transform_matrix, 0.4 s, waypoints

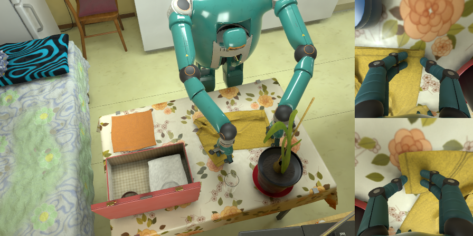R 600 -156 18, 0 -1 -100, -94 -34 0, 26, tips 0 -22 145, 12 21 146, -12 21 146. L 564 99 18, 1 0 -100, 100 -8 1, 25, tips 0 22 145, 12 -21 146, -12 -21 146. Base. Camera 1165 -416 1290, -55 6 -84, 18 98 -5
right matrix: 0.340 -0.940 0.002 0.600 -0.940 -0.340 -0.005 -0.156 0.005 0.000 -1.000 0.018; gripper: 0.026; thumb: 0.000 -0.022 0.145; index: 0.012 0.021 0.146; middle: -0.012 0.021 0.146
left matrix: 0.081 0.997 0.013 0.564 0.997 -0.081 -0.001 0.099 0.000 0.013 -1.000 0.018; gripper: 0.025; thumb: 0.000 0.022 0.145; index: 0.012 -0.021 0.146; middle: -0.012 -0.021 0.146
base: 0.000 0.000 0.000

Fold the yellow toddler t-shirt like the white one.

right matrix: 0.340 -0.941 -0.001 0.598 -0.941 -0.340 -0.006 -0.157 0.006 0.003 -1.000 0.016; gripper: 0.018; thumb: 0.000 -0.019 0.145; index: 0.012 0.017 0.146; middle: -0.012 0.017 0.146
left matrix: 0.080 0.997 0.016 0.563 0.997 -0.080 -0.001 0.099 0.000 0.016 -1.000 0.016; gripper: 0.017; thumb: 0.000 0.018 0.145; index: 0.012 -0.017 0.146; middle: -0.012 -0.017 0.146
